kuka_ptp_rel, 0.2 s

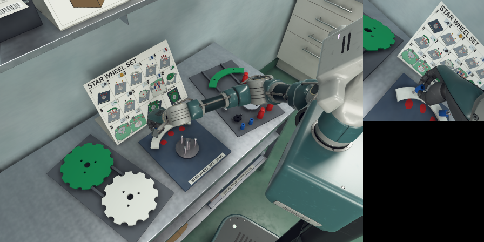R joints 41 32 -64 96 13 -74 70, 579 -84 859, 5 0 -100, 98 -18 5, 10, tips 16 35 124, 24 61 125, 6 59 125, -10 43 55, -22 42 51. Torso joints 782. Base. Camera 147 420 1812, 31 -51 -80, -85 -53 1

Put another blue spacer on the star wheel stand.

PTP_REL {A1 -0.92, A2 -0.42, A3 -0.31, A4 -1.33, A5 -1.09, A6 1.41, A7 0.44}
GRIP(0.0)
